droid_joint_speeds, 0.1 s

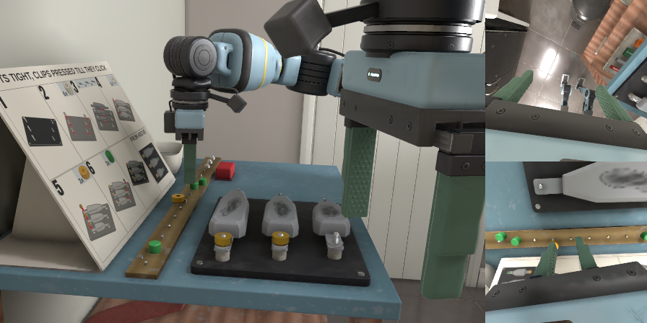R joints 136 43 -94 79 97 -94 39, 610 -302 77, 0 0 -100, 6 100 0, 34. L joints 146 43 -86 103 109 -104 63, 492 207 182, 0 0 -100, 0 -100 0, 110. Torso joints 276. Base. Camera 640 464 303, -16 -95 -25, -99 15 3

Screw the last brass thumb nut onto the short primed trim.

[-0.12, -0.01, 0.03, -0.49, -0.07, 0.01, -1.07, 0.69, 0.00, 0.00, 0.00, 0.00, 0.00, 0.00, 0.00, 0.00, 0.000, 0.000, 0.000, 0.00]
